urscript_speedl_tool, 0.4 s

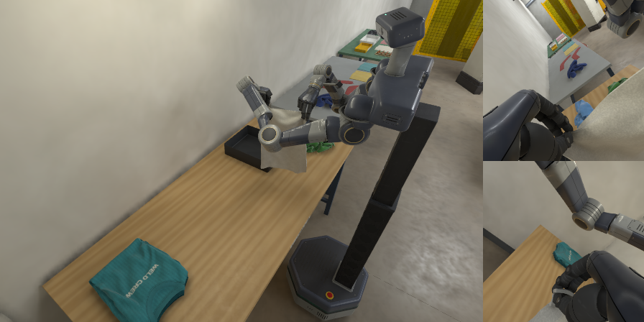R 312 674 1135, -14 97 -21, -55 -26 -80, 0, tips 19 46 122, 25 56 125, 6 54 124, -10 43 56, -22 42 51. L 122 676 1260, 15 96 22, -54 26 -80, 0, tips 17 -45 122, 21 -57 126, 4 -53 124, -10 -43 56, -22 -42 51. Base. Camera 1987, 0 64 77, 100 0 0

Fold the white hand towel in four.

speedl(in_tool([0.001, 0.002, 0.000, 0.00, 0.00, 0.00]), a=5) # right
rq_move(255) # right
set_thumb([0.000, 0.000, 0.000]) # right
set_index([0.000, 0.000, 0.000]) # right
set_middle([0.000, 0.000, 0.000]) # right
set_ring([0.000, 0.000, 0.000]) # right
set_little([0.000, 0.000, 0.000]) # right
speedl(in_tool([0.001, 0.002, -0.001, 0.00, 0.00, 0.00]), a=5) # left
rq_move(255) # left
set_thumb([0.000, 0.000, 0.000]) # left
set_index([0.000, 0.000, 0.000]) # left
set_middle([0.000, 0.000, 0.000]) # left
set_ring([0.000, 0.000, 0.000]) # left
set_little([0.000, 0.000, 0.000]) # left
set_base([0.069, 0.221, 0.005])
